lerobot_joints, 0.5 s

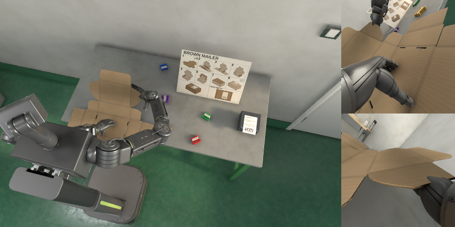R joints 44 36 -68 65 131 -40 -90, 553 -108 844, 14 41 -90, 29 86 43, 25, tips 47 87 62, 22 121 81, 4 129 86, -15 122 82, -33 101 74. L joints 14 31 -77 116 -16 -64 56, 312 1 794, 11 -1 -99, -86 50 -10, 81, tips 13 10 103, 18 -89 104, 3 -91 104, -11 -90 102, -24 -88 86. Torso joints 801. Base. Camera -117 -547 2237, 39 12 -91, 24 -97 -3
{"right_j1.pos": 44.3, "right_j2.pos": 35.9, "right_j3.pos": -67.8, "right_j4.pos": 65.2, "right_j5.pos": 131.1, "right_j6.pos": -39.9, "right_j7.pos": -90.4, "right_grip.pos": 31, "right_thumb_x.pos": 46.9, "right_thumb_y.pos": 87.3, "right_thumb_z.pos": 62.4, "right_index_x.pos": 22.2, "right_index_y.pos": 121.2, "right_index_z.pos": 81.0, "right_middle_x.pos": 3.5, "right_middle_y.pos": 128.6, "right_middle_z.pos": 85.9, "right_ring_x.pos": -15.1, "right_ring_y.pos": 121.6, "right_ring_z.pos": 81.7, "right_little_x.pos": -33.1, "right_little_y.pos": 101.2, "right_little_z.pos": 74.2, "left_j1.pos": 13.7, "left_j2.pos": 31.0, "left_j3.pos": -76.9, "left_j4.pos": 116.4, "left_j5.pos": -16.1, "left_j6.pos": -63.6, "left_j7.pos": 55.6, "left_grip.pos": 100, "left_thumb_x.pos": 13.0, "left_thumb_y.pos": 9.7, "left_thumb_z.pos": 103.4, "left_index_x.pos": 17.6, "left_index_y.pos": -88.7, "left_index_z.pos": 104.0, "left_middle_x.pos": 2.7, "left_middle_y.pos": -90.7, "left_middle_z.pos": 104.4, "left_ring_x.pos": -10.5, "left_ring_y.pos": -90.1, "left_ring_z.pos": 102.1, "left_little_x.pos": -23.7, "left_little_y.pos": -87.9, "left_little_z.pos": 85.7, "t1.pos": 801.3, "forward.pos": 0.0, "left.pos": 0.0, "turn_left.pos": 0.0}

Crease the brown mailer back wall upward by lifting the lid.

{"right_j1.pos": 52.0, "right_j2.pos": 47.2, "right_j3.pos": -79.7, "right_j4.pos": 88.9, "right_j5.pos": 119.7, "right_j6.pos": -36.4, "right_j7.pos": -72.5, "right_grip.pos": 31, "right_thumb_x.pos": 45.9, "right_thumb_y.pos": 87.4, "right_thumb_z.pos": 62.3, "right_index_x.pos": 22.2, "right_index_y.pos": 122.3, "right_index_z.pos": 80.1, "right_middle_x.pos": 3.5, "right_middle_y.pos": 128.6, "right_middle_z.pos": 85.8, "right_ring_x.pos": -14.6, "right_ring_y.pos": 122.3, "right_ring_z.pos": 81.4, "right_little_x.pos": -33.7, "right_little_y.pos": 103.3, "right_little_z.pos": 71.8, "left_j1.pos": 17.6, "left_j2.pos": 30.0, "left_j3.pos": -75.8, "left_j4.pos": 115.0, "left_j5.pos": -2.4, "left_j6.pos": -66.5, "left_j7.pos": 52.1, "left_grip.pos": 100, "left_thumb_x.pos": 13.0, "left_thumb_y.pos": 11.0, "left_thumb_z.pos": 103.4, "left_index_x.pos": 17.7, "left_index_y.pos": -89.0, "left_index_z.pos": 104.3, "left_middle_x.pos": 3.6, "left_middle_y.pos": -88.7, "left_middle_z.pos": 106.5, "left_ring_x.pos": -10.6, "left_ring_y.pos": -90.1, "left_ring_z.pos": 102.1, "left_little_x.pos": -23.7, "left_little_y.pos": -87.9, "left_little_z.pos": 85.8, "t1.pos": 801.0, "forward.pos": 0.0, "left.pos": -0.1, "turn_left.pos": 0.0}
